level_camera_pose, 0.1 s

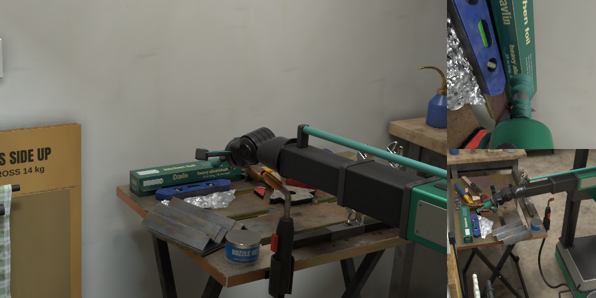R 12 569 1644, -46 48 75, -36 -87 34, 40. Camera 648, 2 31 95, 100 -6 0
R503642661454548575464413534040

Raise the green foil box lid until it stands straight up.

R502647663452537579470408525040
